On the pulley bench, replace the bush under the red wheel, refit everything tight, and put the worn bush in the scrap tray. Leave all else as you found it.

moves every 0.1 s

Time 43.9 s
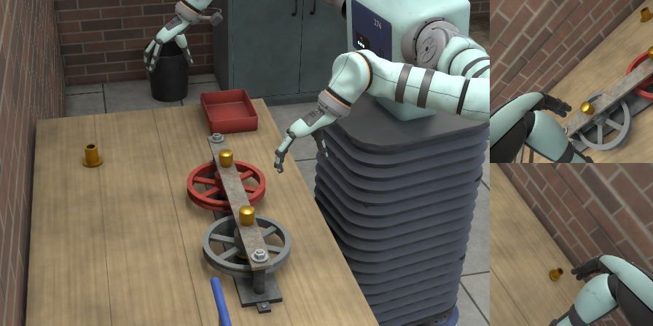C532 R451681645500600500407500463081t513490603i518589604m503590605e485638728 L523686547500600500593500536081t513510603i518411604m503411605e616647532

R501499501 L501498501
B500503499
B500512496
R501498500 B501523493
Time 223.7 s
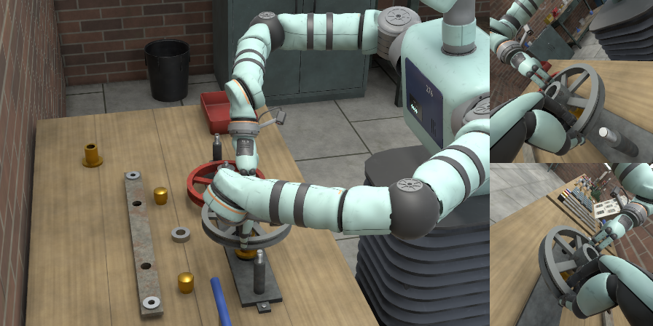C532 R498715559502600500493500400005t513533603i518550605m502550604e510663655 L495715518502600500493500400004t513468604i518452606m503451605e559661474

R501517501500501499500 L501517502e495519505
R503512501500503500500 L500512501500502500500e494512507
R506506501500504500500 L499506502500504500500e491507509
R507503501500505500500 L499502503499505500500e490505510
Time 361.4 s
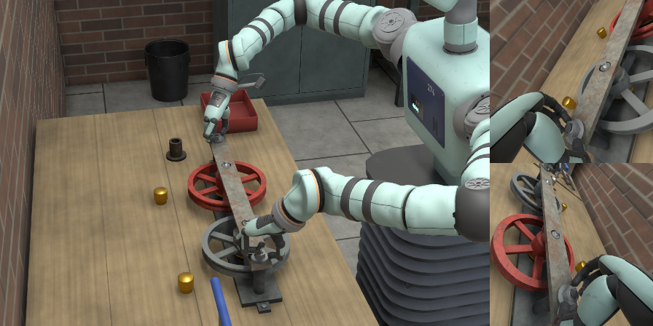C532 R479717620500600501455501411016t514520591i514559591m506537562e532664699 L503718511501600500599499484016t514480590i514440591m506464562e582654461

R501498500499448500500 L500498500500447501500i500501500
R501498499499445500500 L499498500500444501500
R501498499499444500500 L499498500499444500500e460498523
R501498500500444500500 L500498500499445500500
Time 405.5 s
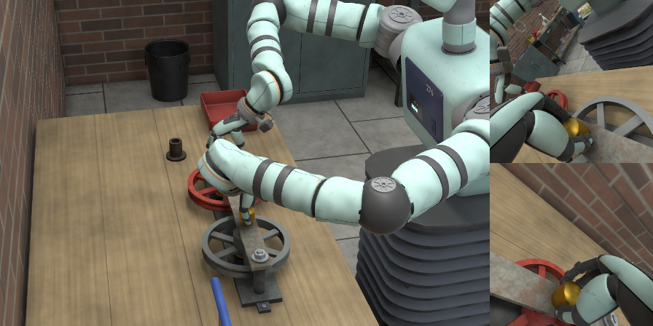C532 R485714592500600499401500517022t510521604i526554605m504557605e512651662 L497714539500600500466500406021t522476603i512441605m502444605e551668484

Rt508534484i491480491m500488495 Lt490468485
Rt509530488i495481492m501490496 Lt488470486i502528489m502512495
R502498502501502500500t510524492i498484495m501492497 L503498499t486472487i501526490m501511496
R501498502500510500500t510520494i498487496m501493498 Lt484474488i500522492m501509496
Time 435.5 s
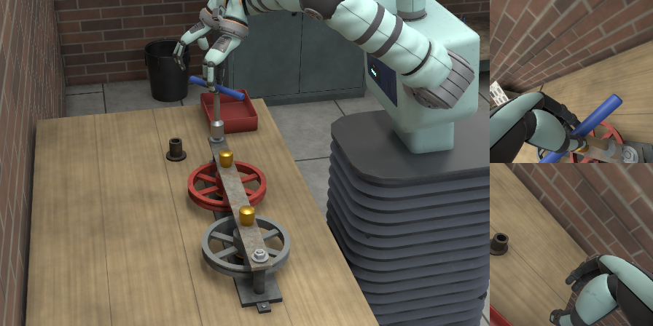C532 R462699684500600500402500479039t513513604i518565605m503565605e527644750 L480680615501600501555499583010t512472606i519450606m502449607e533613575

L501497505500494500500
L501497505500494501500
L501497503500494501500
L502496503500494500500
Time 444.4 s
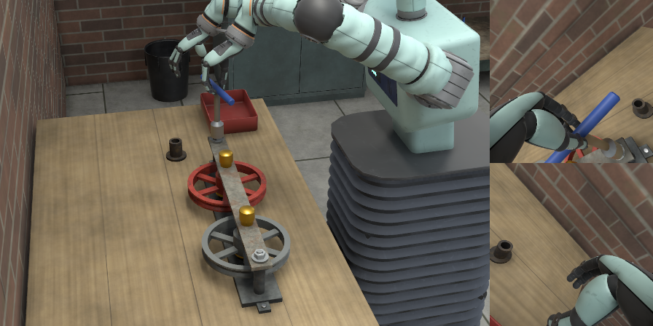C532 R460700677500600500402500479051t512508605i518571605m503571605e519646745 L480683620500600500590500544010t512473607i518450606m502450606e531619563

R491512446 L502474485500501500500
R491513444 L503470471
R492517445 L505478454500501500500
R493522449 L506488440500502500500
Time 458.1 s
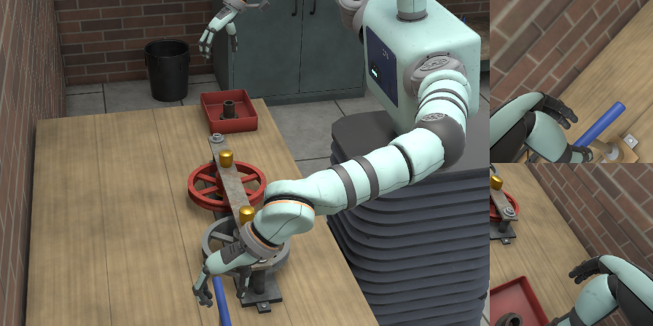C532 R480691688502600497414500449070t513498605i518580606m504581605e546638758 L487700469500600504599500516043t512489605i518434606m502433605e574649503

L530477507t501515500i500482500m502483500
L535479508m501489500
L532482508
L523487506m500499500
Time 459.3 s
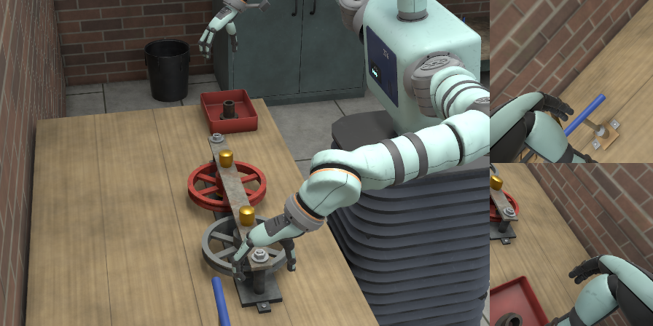C532 R480691688502600497414500449070t513498605i518580606m504581605e546638758 L504691472500600504599500516070t513502605i518419606m503420605e594641502

hold
hold
hold
hold
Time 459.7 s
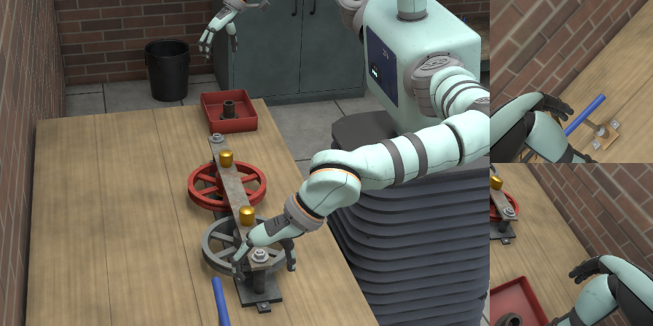C532 R480691688502600497414500449070t513498605i518580606m504581605e546638758 L504691472500600504599500516070t513502605i518419606m503420605e594641502

done
